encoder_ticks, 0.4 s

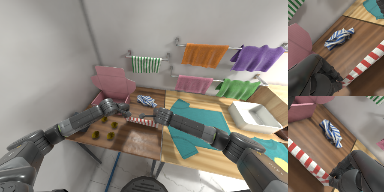R joints 54 22 -76 103 22 -82 70, 463 -12 862, 0 0 -100, 99 11 0, 0, tips 16 37 126, 23 51 126, 4 51 127, -12 47 122, -28 49 109. L joints 38 47 -52 110 34 -66 39, 476 194 862, 0 0 -100, -97 24 0, 0, tips 14 -39 125, 22 -51 126, 4 -50 125, -13 -47 121, -28 -48 110. Torso joints 339. Base. Head 8 42. Camera 81 13 1436, 72 10 -68, 14 -99 0
2663,2297,1183,3221,2298,1113,2839,0,16,37,126,23,51,126,4,51,127,-12,47,122,-28,49,109,2480,2579,1453,3294,2436,1297,2495,0,14,-39,125,22,-51,126,4,-50,125,-13,-47,121,-28,-48,110,339,0,0,2048,2139,2527

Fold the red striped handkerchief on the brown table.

2707,2290,1222,3223,2352,1077,2804,0,16,53,121,21,41,123,4,46,124,-12,48,122,-28,49,109,2541,2567,1473,3290,2490,1242,2470,0,16,-53,120,21,-43,123,5,-46,124,-13,-48,122,-28,-48,110,339,0,0,2048,2140,2527
